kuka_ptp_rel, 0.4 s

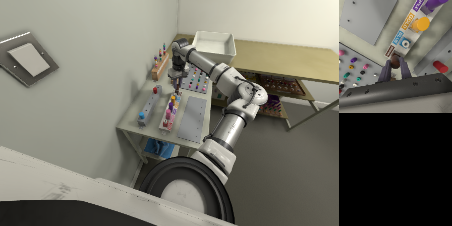R joints 31 95 -84 86 -86 96 -169, 795 124 88, 0 0 -100, -71 71 0, 23. Torso joints 539. Camera 242 20 543, 59 16 -79, 27 -96 0

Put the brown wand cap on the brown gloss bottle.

PTP_REL {A1 0.01, A2 -0.34, A3 -0.34, A4 0.04, A5 -0.28, A6 -0.33, A7 -0.02}
GRIP(19.0)
